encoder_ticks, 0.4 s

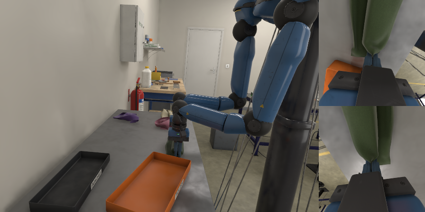R joints -5 -8 104 0 -97 -84, 377 -190 20, -2 0 -100, 100 -2 -2, 7. L joints -33 2 93 1 -96 -58, 382 14 21, -3 0 -100, -100 3 3, 6. Torso joints 800. Base. Camera 442 892 469, 4 -97 -24, -100 -6 5
1995,1952,3229,2051,950,1092,7,1670,2068,3108,2058,954,1387,6,800,0,0,2048

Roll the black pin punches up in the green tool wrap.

2006,2044,3128,2062,855,1083,5,1715,2150,3002,2108,889,1348,2,800,0,0,2048
